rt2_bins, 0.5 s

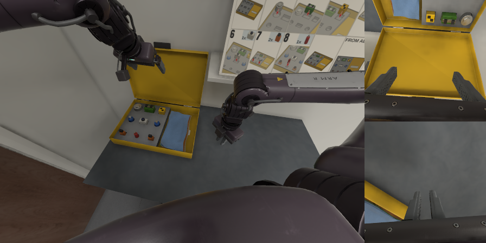R 340 -256 120, 0 1 -100, -96 -27 0, 15. L 586 -13 362, 54 -28 -79, 47 88 1, 104. Base. Head -15 52. Camera 128 -21 600, 59 -16 -79, -26 -97 0

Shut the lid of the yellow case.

0 129 130 128 128 128 128 219 128 129 128 128 128 128 14 128 128 128 128 128
